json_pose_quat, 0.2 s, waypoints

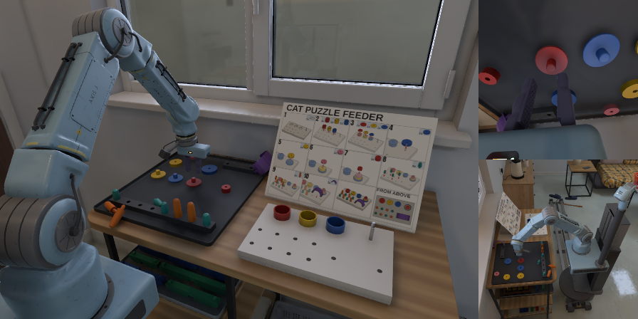R 586 74 65, 0 0 -100, 1 100 0, 30. Base. Camera -156 -474 532, 81 39 -44, 42 -91 -3
{"arm": {"position": [0.586, 0.074, 0.065], "rotation": [0.001, -0.004, -1.000, 0.002], "gripper": 0.030}, "base": [0.000, 0.000, 0.000]}

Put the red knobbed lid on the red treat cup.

{"arm": {"position": [0.586, 0.074, 0.053], "rotation": [0.001, 0.001, -1.000, 0.000]}}
